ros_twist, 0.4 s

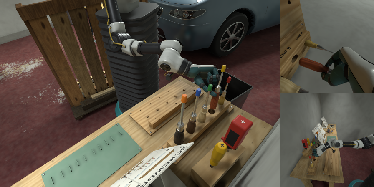R 636 -394 149, 78 -46 -42, 51 86 0, 5, tips 16 33 124, 15 60 125, 6 45 62, -10 43 56, -22 42 51. Base. Camera 654 -923 598, -43 60 -68, 85 51 -9

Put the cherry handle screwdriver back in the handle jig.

twist: {linear: {x: 0.004, y: -0.001, z: -0.005}, angular: {x: -0.03, y: -0.04, z: 0.07}}
gripper: {position: 0.000}
thumb: {thumb_x: 0.000, thumb_y: 0.000, thumb_z: 0.000}
index: {index_x: 0.000, index_y: 0.000, index_z: 0.000}
middle: {middle_x: 0.000, middle_y: 0.000, middle_z: 0.000}
ring: {ring_x: 0.000, ring_y: 0.000, ring_z: 0.000}
little: {little_x: 0.000, little_y: 0.000, little_z: 0.000}
cmd_vel: {linear: {x: 0.000, y: 0.000}, angular: {z: 0.000}}
